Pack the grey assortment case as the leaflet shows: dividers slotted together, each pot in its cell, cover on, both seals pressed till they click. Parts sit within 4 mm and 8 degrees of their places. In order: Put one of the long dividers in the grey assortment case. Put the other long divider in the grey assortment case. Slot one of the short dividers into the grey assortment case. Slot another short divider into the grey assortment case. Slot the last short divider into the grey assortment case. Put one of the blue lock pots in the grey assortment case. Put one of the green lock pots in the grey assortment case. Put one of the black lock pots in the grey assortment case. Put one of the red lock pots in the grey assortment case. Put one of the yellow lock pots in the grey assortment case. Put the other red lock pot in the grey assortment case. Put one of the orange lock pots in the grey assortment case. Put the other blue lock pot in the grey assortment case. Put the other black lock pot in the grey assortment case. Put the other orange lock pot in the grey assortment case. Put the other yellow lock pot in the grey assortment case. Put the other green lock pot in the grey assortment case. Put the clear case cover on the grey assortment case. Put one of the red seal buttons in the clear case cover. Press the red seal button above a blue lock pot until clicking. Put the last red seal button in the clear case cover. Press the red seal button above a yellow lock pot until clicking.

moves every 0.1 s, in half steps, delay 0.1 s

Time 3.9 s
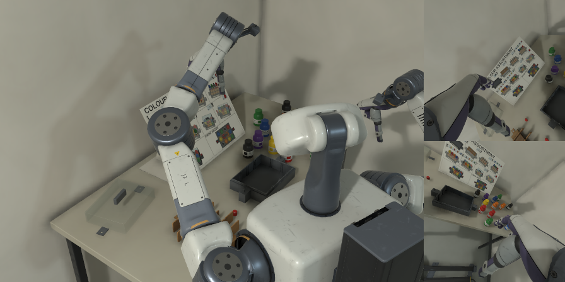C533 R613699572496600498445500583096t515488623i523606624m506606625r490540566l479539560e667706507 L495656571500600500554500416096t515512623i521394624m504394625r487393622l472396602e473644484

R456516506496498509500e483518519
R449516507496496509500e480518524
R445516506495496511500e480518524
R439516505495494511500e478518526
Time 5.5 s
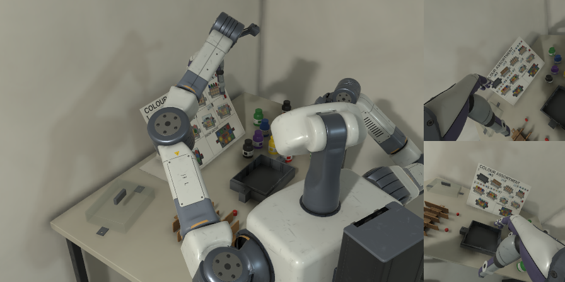C533 R557705569477596485430494571096t515488623i523606624m506606625r490540566l479539560e645711533 L495656571500600500554500416096t515512623i521394624m504394625r487393622l472396602e473644484

R417490469502488500500e460470542
R423490468502490498500e465462539
R428494465505490497500e465458537
R436494467505492495500e468456534
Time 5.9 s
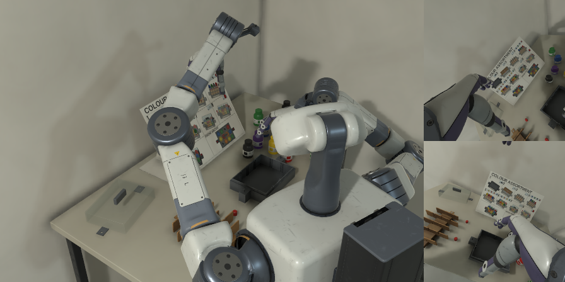C533 R540703563479596484424494564096t515488623i523606624m506606625r490540566l479539560e635704543 L495656571500600500554500416096t515512623i521394624m504394625r487393622l472396602e473644484

R442496468505492495500e471452530
R449498470506492493500e473450527
R457502472506494493500e472448522
R463502475506496491500e475448521
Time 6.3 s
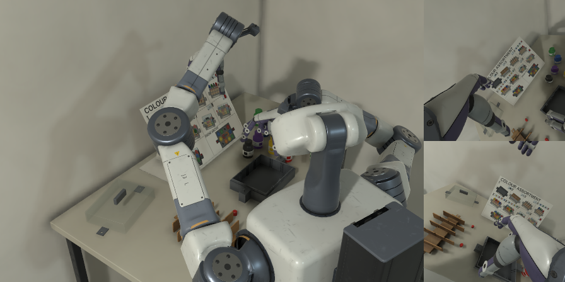C533 R529702557484598487420495560096t515488623i523606624m506606625r490540566l479539560e629694548 L495656571500600500554500416096t515512623i521394624m504394625r487393622l472396602e473644484

R469502481506498491500e478446518
R475504484508498492500e485446513
R480504487508500492500e490446510
R486506489508500492500e488452508
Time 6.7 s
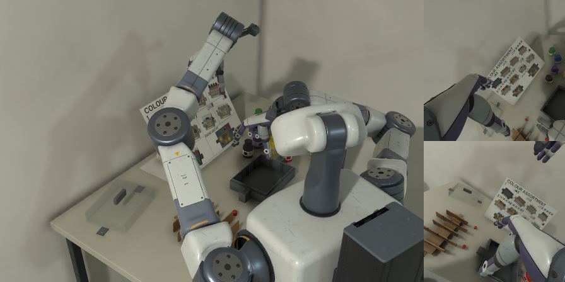C533 R524703554489599490419497559096t515488623i523606624m506606625r490540566l479539560e626687551 L495656571500600500554500416096t515512623i521394624m504394625r487393622l472396602e473644484

R489506493506502491500e491456504 Le500504500
R493506496506502493500e493460503
R496504499506502493500e496460501
R500504500505502495500e494466499
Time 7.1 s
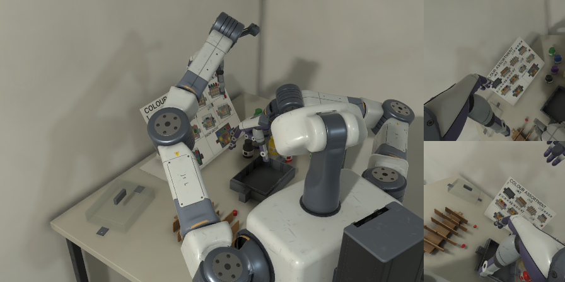C533 R522704552495600495419499559096t515488623i523606624m506606625r490540566l479539560e624678552 L495656571500600500554500416096t515512623i521394624m504394625r487393622l472396602e473644484

R500502500505504495500e496468499
R502504500505504495500e500470498
R502504502
R502502502503502497500e502482498
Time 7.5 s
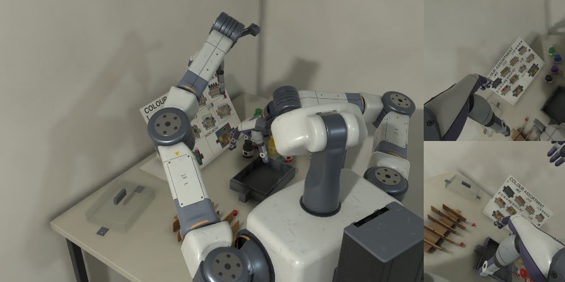C533 R522705552499600499421500561096t515488623i523606624m506606625r490540566l479539560e624671552 L495656571500600500554500416096t515512623i521394624m504394625r487393622l472396602e473644484

R502502502e496490499
Re496492499
hold
hold
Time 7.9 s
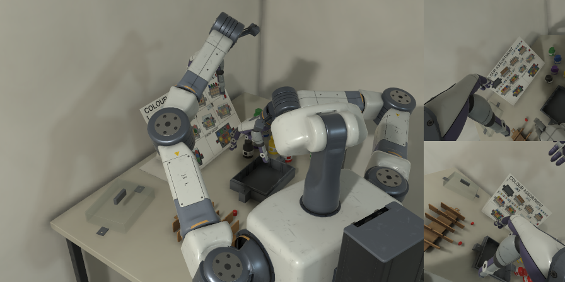C533 R522705553500600500421500562096t515488623i523606624m506606625r490540566l479539560e624669552 L495656571500600500554500416096t515512623i521394624m504394625r487393622l472396602e473644484

R491506496502500500500t500505501i500493501m500494500 L489506493t500495501i500505501m500506500r500506500l500504502e483496492
R478516489t500512501i500485501m500488500 L477512485t500489501i500512501m500512500r500512500l500509505e461492481
R456532478503500503500t500513501i501486501m500488500 L451524471t500487501i500514501m500512500r500512500e430490464
R438546467503500505500t500513500i501489500m500488500 L432536458t500487500i500511500m500512500r500512500l500506503e410502455
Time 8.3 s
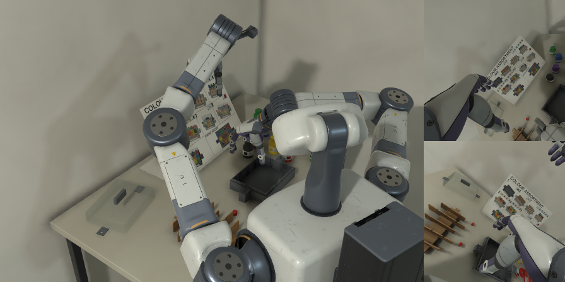C533 R519708551499600501421499562080t515498624i523592626m506596625r490540566l479539560e620670553 L491658568500600500554500416082t515502624i521406626m504404625r488404622l472403606e467643481

R421558460505500505500t500512500i500489500m500488500 L416548446t500488500i500511500m500512500r500512500l501509503e393520445
R414562456505500505500t500513500i500489500m500488500 L411552441t500488500i500511500m500512500r500512500l501510502e394534443
R412564455505500507500t500513500i500489500m500488500 L407554440t500487500i500511500m500512500r500512500l500511501e397540438
R412566454505500507500t500511500i500488500m500488500 L405554440t500489500i500512500m500512500r500512500l500513500e404540433
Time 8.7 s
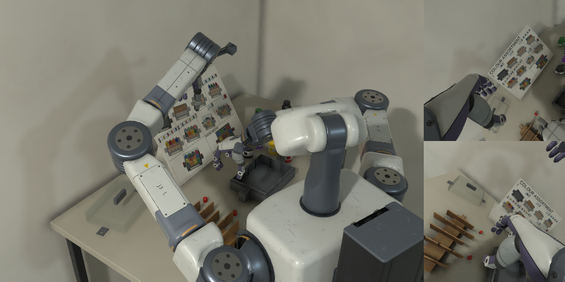C533 R505718544496600503421495562055t515512624i524580626m506583625r490540566l479539560e608672556 L477666559500600500554500416056t515489624i521418626m504417625r488417622l473414609e452646473

R412566454506500508500t500510500i500488500m500488500 L405554440t500491500i500511500m500512500r500511500l500512500
R414566454506500508500t500509500i500494500m500489500 L407552440t500493500i500506500m500505500r500505500l500506500
R421568458t500504500i500495500m500495500 L405552438t500498500i500503500m500504500r500504500l500504500
R436566467503500505500t500503500m500497500e423540489 L405554438t500497500
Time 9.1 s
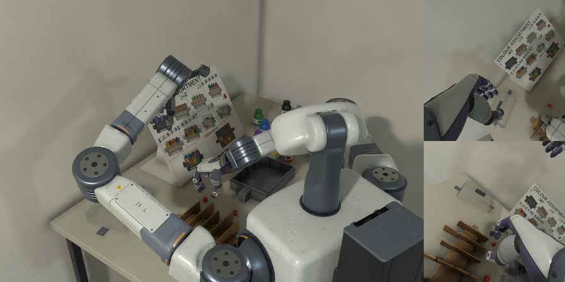C533 R489730536492599507422489561029t515524624i524568626m506568626r490540566l479539560e588679557 L459676548500600500554500416034t515478625i521430626m504429625r488428622l473426609e435654460

R459556481t500502499i500497499m500498499e451528491 L407554440t500494499i500505499m500503499l500502500
R483540492t501513497i499493498m500492498r500500497l500500498 L407552440t500499500i500501500m500501500
R497524497t500504499i500498499m500498499r500500499l500499500 L409552440t499500500
R502512498t501510498i499496499m500496499r500500498l500500498 L407554438t500502500m500499500
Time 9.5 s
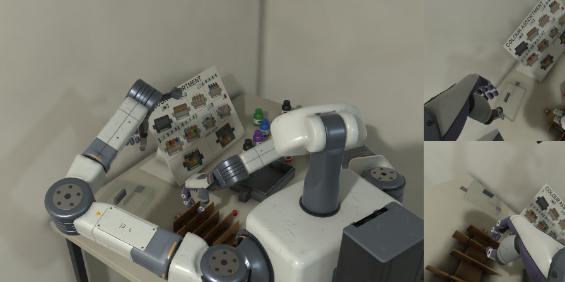C533 R482740532491599508422488561015t516533623i523562624m506562624r490540565l479539559e578686556 L439687535500600500554500416029t515475624i521432625m504431625r488430622l472428609e421665441

R500504500t499495502i500504501m500504501r500500501l500500501 L405554440i500499500
R500502500 L405552440
Ri501504501 L407552440
L407554438
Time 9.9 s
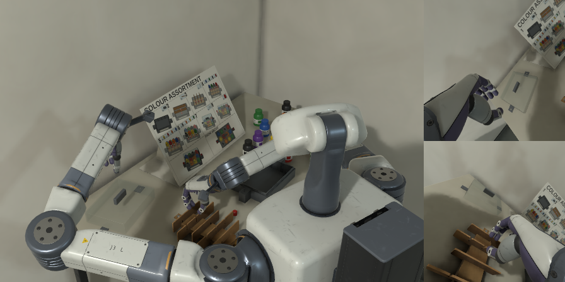C533 R481741532490599508422488561022t515528624i523566625m506566625r490540566l479539559e578687556 L421698523500600500554500416030t515476624i521431626m504431625r488430622l472428609e416673425

L407554440
L407554440e495524423
L410550443e498518428
L420544447e501514441
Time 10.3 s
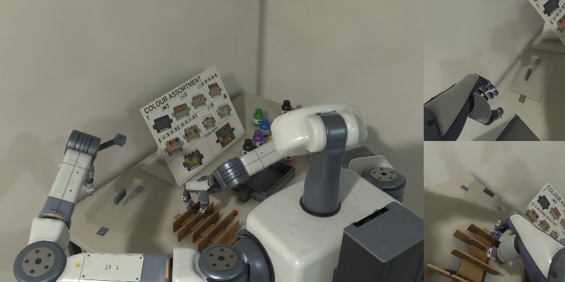C533 R481741532490599508422488561023t515528625i524566625m506566625r490540566l479539559e578687556 L404708512500600500554500416030t515476624i521431626m504431625r488430622l472428609e414678410

L441532460e501510457
L461524475
L480512489
hold
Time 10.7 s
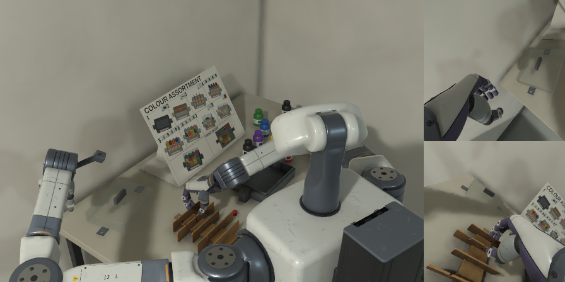C533 R482741532490599508422488561023t515528625i524566625m506566625r490540566l479539559e578687556 L395712506500600500554500416030t515476624i521431626m504431625r488430622l472428609e415679404

hold
hold
R500508500502498500500t500506500i500495500m500496500
R498518500502496500500
R500534500t500506500i500495500m500496500
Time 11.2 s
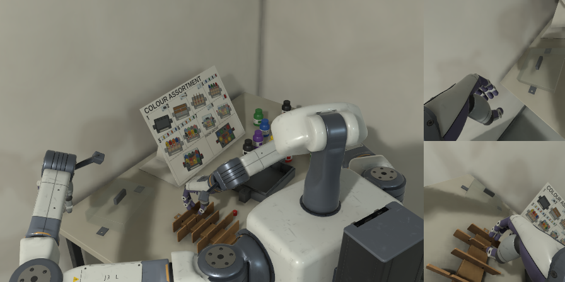C533 R481742532490599508421487560016t515532625i524562625m506563625r490540566l479539559e578687556 L395713506500600500554500416030t515476624i521431626m504431625r488430622l472428609e415680404

R500544500t500506500i500495500m500496500
R500542498t500505500i500495500m500496500
R498530500t500505500i500495500m500495500
R500514500t500505500i500495500m500495500
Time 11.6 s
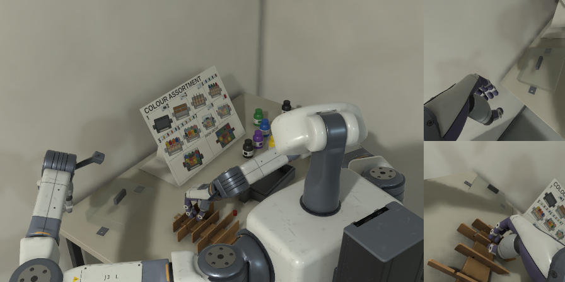C533 R481749532490599508421487560006t515537625i524557625m506559625r490540566l479539559e578691555 L395713506500600500554500416030t515476624i521431626m504431625r488430622l472428609e415680404

R500506500t500505500i500495500m500495500
Rt500501499i500495500m500495500
Rt500500499i499499499m500495500 L500500500
Rt502518493i497491496m500494496r500500499l500500499
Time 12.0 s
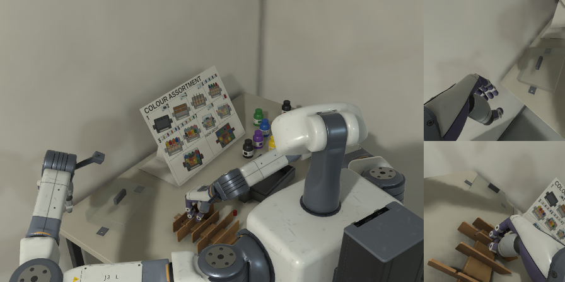C533 R481750532490599509421487560000t515538625i525554626m506554626r490540566l479539559e578693555 L395713506500600500554500416030t515476624i521431626m504431625r488430622l472428609e415680404

Rt504535483i496485493m499488492r500500497l501500497
Rt507545473i495479490m498483488
Rt506543474i494479489r500500497l501501497
Rm498482488r500500497l501500498
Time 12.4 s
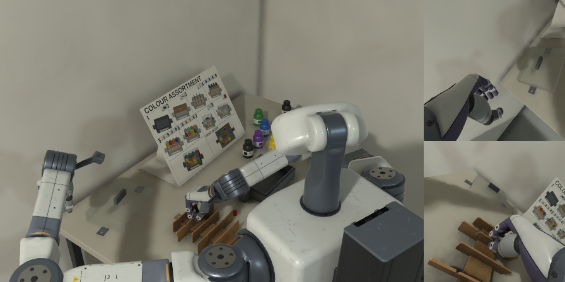C533 R482750532490599508421487560000t515542624i524553626m507553625r490540563l479539557e578693555 L395713506500600500554500416030t515476624i521431626m504431625r488430622l472428609e415680404

Rl501499498
Rl501498499
hold
hold
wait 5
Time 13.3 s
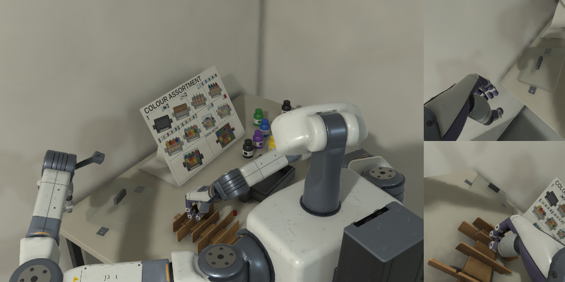C533 R481750532490599508421487560000t515542624i524553626m507553625r490540561l480538555e578693555 L395713506500600500554500416030t515476624i521431626m504431625r488430622l472428609e415680404

hold
R500488500
R500474500
R500458502e501470504
R501448504e503464505
R514434518e526456510
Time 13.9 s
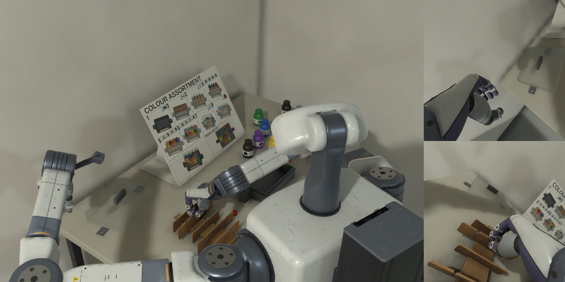C533 R481746532490599508421487560000t515542624i524553625m507554625r490540561l480538555e578690555 L395713506500600500554500416030t515476624i521431626m504431625r488430622l472428609e415680404

R531432534e549458511
R556452562e585466513
R572478580e607480508 Le498500498
R584498593498500500500e619494500
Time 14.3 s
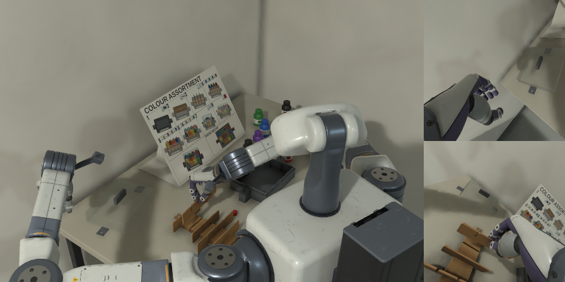C533 R486735538490599509421487560000t515542624i524553625m507554625r490540561l480538555e586683557 L395713506500600500554500416030t515476624i521431626m504431625r488430622l472428609e415680404

R585500595e616490493
R586504593 Le498500500
R584500593
R581496594
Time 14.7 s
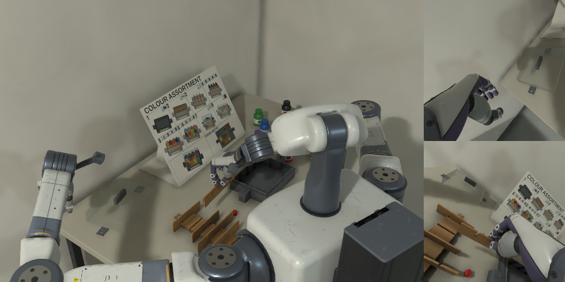C533 R503735555490599508421487560000t515542624i524553625m507554625r490540561l480538555e608681556 L395713506500600500554500416030t515476624i521431626m504431625r488430622l472428609e415680404

R585502595
R583502595
R583500595
R578500589
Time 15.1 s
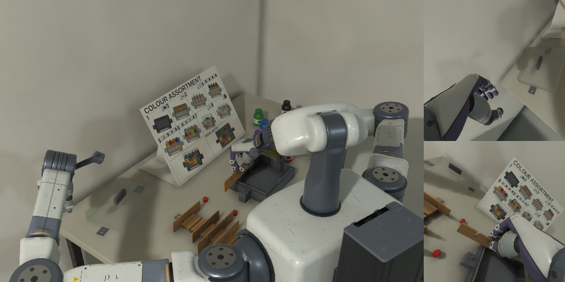C533 R520735576490599508421487560000t515542624i524553625m507554625r490540561l480538555e629680550 L395713506500600500554500416030t515476624i521431626m504431625r488430622l472428609e415680404

R572500580
R551506557
R531514536e516498493
R513514515e504496499
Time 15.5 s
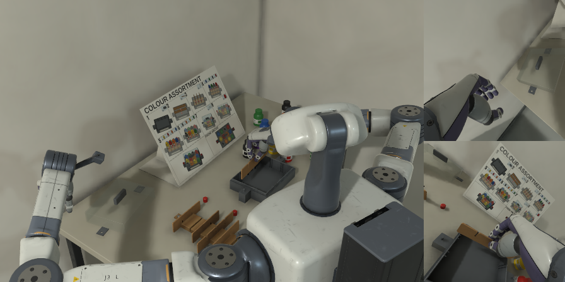C533 R532735589490599508421487560000t515542624i524553625m507554625r490540561l480538555e635680547 L395713506500600500554500416030t515476624i521431626m504431625r488430622l472428609e415680404

R505510505
R500506500
hold
hold
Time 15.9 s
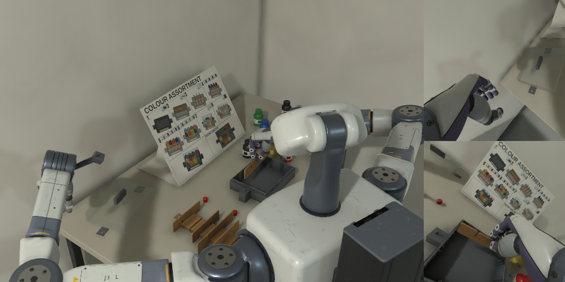C533 R533737590490599508421487560000t515542624i524553625m507554625r490540561l480538555e636680547 L395713506500600500554500416030t515476624i521431626m504431625r488430622l472428609e415680404

hold
hold
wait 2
R500502498502502500500
R501504496504506499500
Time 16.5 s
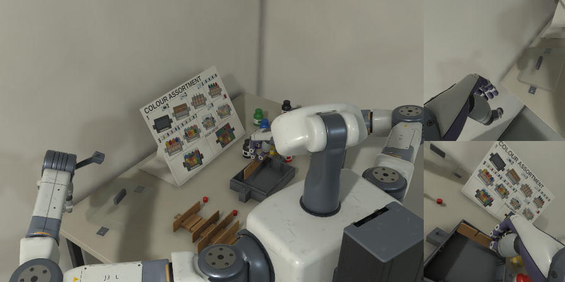C533 R533737590490599508421487560000t515542624i524553625m507554625r490540561l480538555e636680547 L395713506500600500554500416030t515476624i521431626m504431625r488430622l472428609e415680404

R501506494507508497500
R502506492509510498500
R501508494508508500500
R501508496
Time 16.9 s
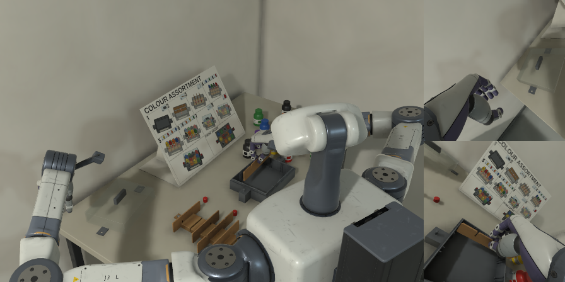C533 R534738589491599514424485564000t515542624i524553625m507554625r490540561l480538555e636681546 L395713506500600500554500416030t515476624i521431626m504431625r488430622l472428609e415680404

R500508500502502500500
R500510500
R498510498
R499510496
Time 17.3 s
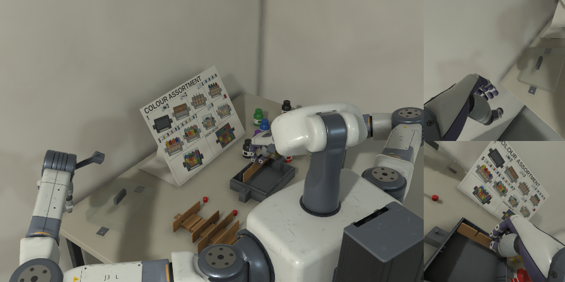C533 R534740589491599515425484564000t515542624i524553625m507554625r490540561l480538555e636682547 L395713506500600500554500416030t515476624i521431626m504431625r488430622l472428609e415680404

R498508498498500502500
R500510500495500503500
R502510502493500505500
R503512503493500505500
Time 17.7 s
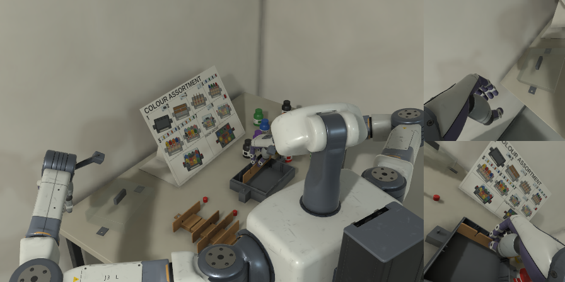C533 R533742589490599513425484564000t515542624i524553625m507554625r490540561l480538555e636682547 L395713506500600500554500416030t515476624i521431626m504431625r488430622l472428609e415680404

R503512503495500505500
R502514502
R500514502498500502500
R500514502
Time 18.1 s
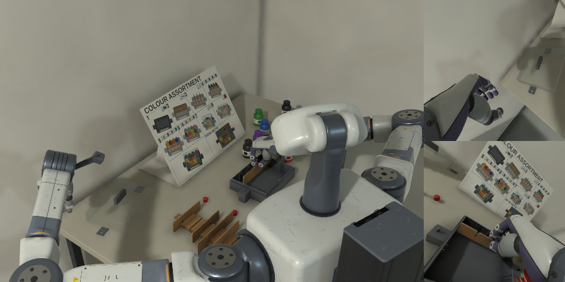C533 R534744589488599510426484565000t515542624i524553625m507554625r490540561l480538555e636683546 L395713506500600500554500416030t515476624i521431626m504431625r488430622l472428609e415680404

R502512500
R502512500
R500512500
R500514500
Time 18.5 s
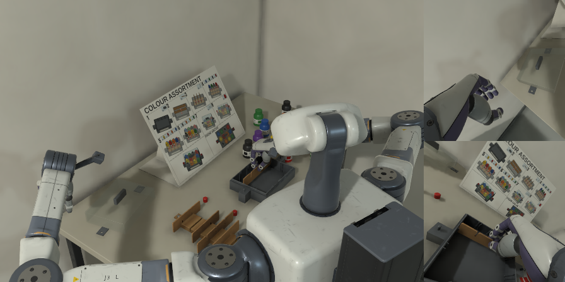C533 R534746589488599509426485565000t515542624i524553625m507554625r490540561l480538555e636684546 L395713506500600500554500416030t515476624i521431626m504431625r488430622l472428609e415680404

R500514500
R500514500
R500512500
R500512500
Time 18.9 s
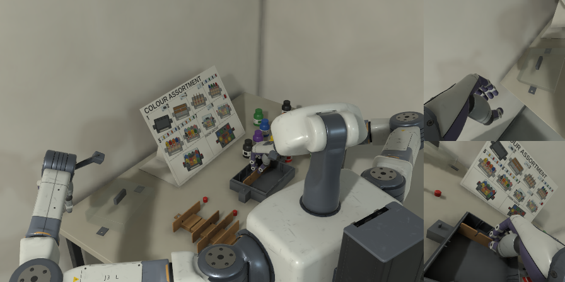C533 R534749589487599509426485565000t515542624i524553625m507554625r490540561l480538555e635685547 L395713506500600500554500416030t515476624i521431626m504431625r488430622l472428609e415680404

R500510500
hold
hold
R500502500
hold
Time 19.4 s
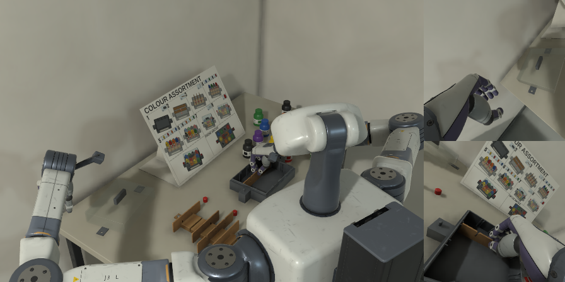C533 R534751589487599509426485565000t515542624i524553625m507554625r490540561l479538555e635686547 L395713506500600500554500416030t515476624i521431626m504431625r488430622l472428609e415680404

hold
Rt502523490i497489496m499490495l499500500
Rt501500500i500499500m500499500l500500501
Rt500498500i500502500m500502500l501500500
Rt500496500i500504500m500504500l501500500
Rt500490499i500511500m500510499r500500501l500500501
Rt500485499i499513499m499513500r500500502l500501503
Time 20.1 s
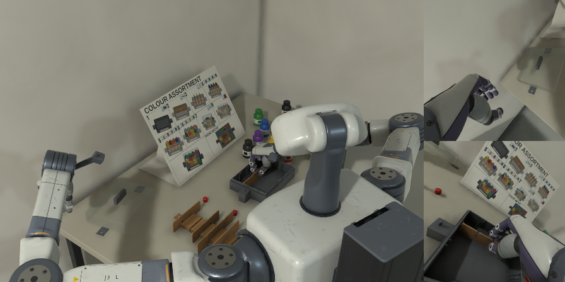C533 R534751589488599509426485565003t515538624i524556626m508558625r490540561l479538555e635686547 L395713506500600500554500416030t515476624i521431626m504431625r488430622l472428609e415680404

Rt500490500i499509499m499508500
Ri500503500m499502501r500500502l500501503
Rr500500502
Rt500501500r500500502
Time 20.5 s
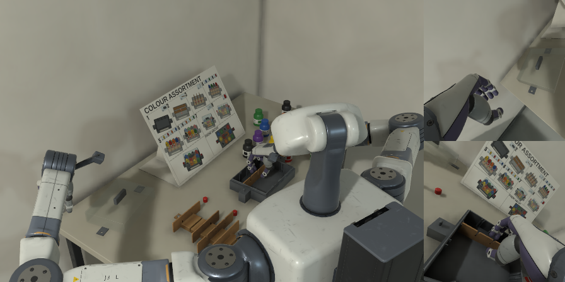C533 R534751589488599509426485565025t515527624i524567625m507567625r490540563l479539558e635686547 L395713506500600500554500416030t515476624i521431626m504431625r488430622l472428609e415680404

Rr500500502l500500501
hold
R500492500
R500480500
R498456498
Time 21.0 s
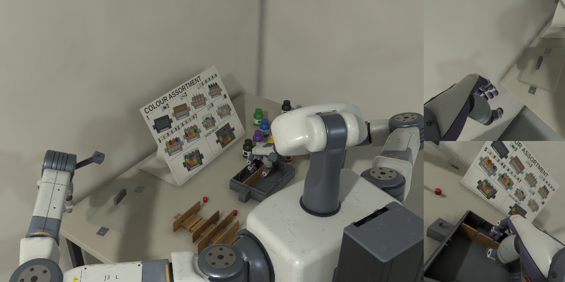C533 R534749589487599509426485565024t515527624i524566626m507566626r490540565l478539560e635685547 L395713506500600500554500416030t515476624i521431626m504431625r488430622l472428609e415680404

R496432491e504472499
R482422469
R465440437500498500500
R451466409500496498500
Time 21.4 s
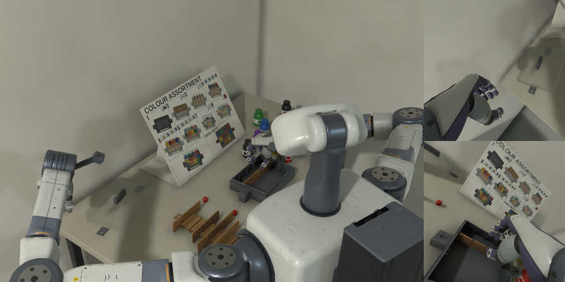C533 R531737584487599509426484565024t515527624i524566626m507566626r490540565l478539560e636681546 L395713506500600500554500416030t515476624i521431626m504431625r488430622l472428609e415680404

R444486395
R442496393498496498500e452500524
R440500392e439500527
R440500392
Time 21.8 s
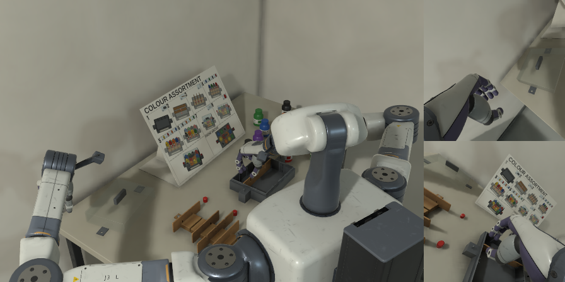C533 R522735566488599509424485563024t515527624i524566626m507566626r490540565l478539560e630681549 L395713506500600500554500416030t515476624i521431626m504431625r488430622l472428609e415680404

R441502390500496498500
R441500390
R441500390498496498500e396508524
R440500392e387506520
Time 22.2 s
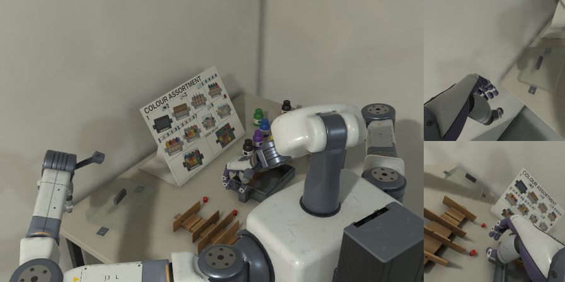C533 R510735546489599509423486562024t515527624i524566626m507566626r490540565l478539560e616683555 L395713506500600500554500416030t515476624i521431626m504431625r488430622l472428609e415680404

R440500392500496500500e382502514
R447514400500496500500
R455530416
R470546442498498498500
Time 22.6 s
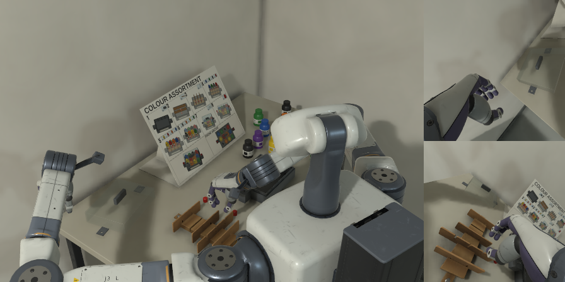C533 R500736526489599508421486560024t515527624i524566626m507566626r490540565l478539560e594684557 L395713506500600500554500416030t515476624i521431626m504431625r488430622l472428609e415680404

R484546470
R494534490
R500520500
hold
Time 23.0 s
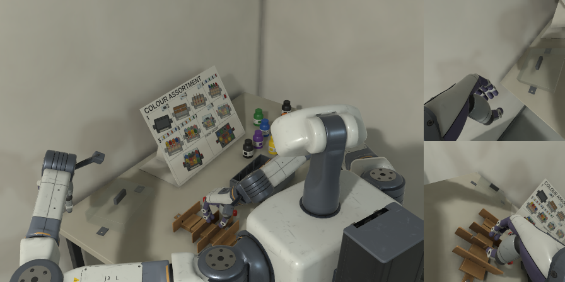C533 R497744520490599508421488560024t515527624i524566626m507566626r490540565l478539560e584690556 L395713506500600500554500416030t515476624i521431626m504431625r488430622l472428609e415680404

hold
R500502500
hold
hold
hold
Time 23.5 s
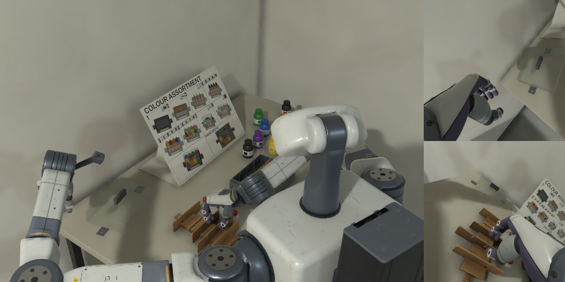C533 R497745520490599508421488560024t515527624i524566626m507566626r490540565l478539560e585691556 L395713506500600500554500416030t515476624i521431626m504431625r488430622l472428609e415680404

R500510498t500504500i500494500m500494500
R498520498
R498530498t500504500i499494499m500494499
R498528500t500504500i499494499m500494499
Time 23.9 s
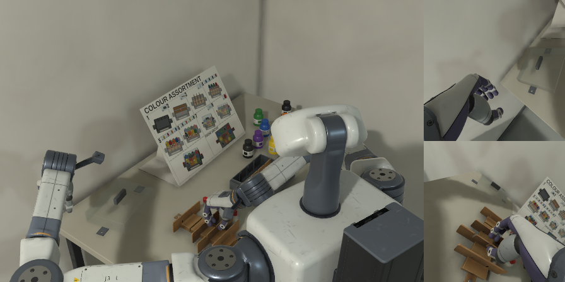C533 R497748520490599508421488560014t515531624i524560625m507561625r490540565l478539560e584693556 L395713506500600500554500416030t515476624i521431626m504431625r488430622l472428609e415680404

R500520500i500495500m500495500
Rt500504500m500495500e500496500
Rt500504500i500496500m500495500
Rt500504500i500495500m500495500
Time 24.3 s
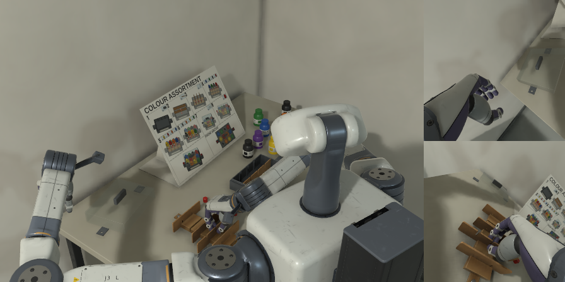C533 R497750520490599507421488560005t515535624i524556625m507555625r490540565l478539560e584695556 L395712506500600500554500416030t515476624i521431626m504431625r488430622l472428609e415680404

Rt500504500i500495500
Rt500501500i500499500m500499500
Rt501516494i498493497m499493496r500501499l501500499
Rt504531485i496486493m498485491r500500497l501500497
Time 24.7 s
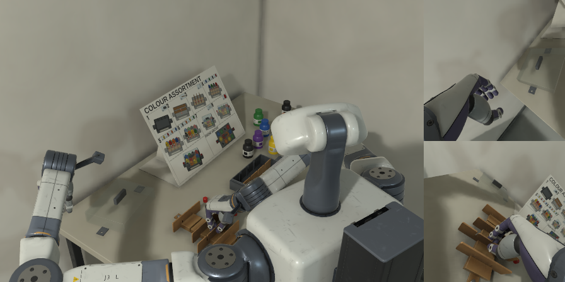C533 R496750520490599508421488560000t515537625i524552626m507552626r490540565l478539560e584694556 L395713506500600500554500416030t515476624i521431626m504431625r488430622l472428609e415680404

Rt506540476i495481489m498480487
Rr500500497l501500497
Rt506539477i494480490m498479487r500500497l501500497
Ri495479489l501499498
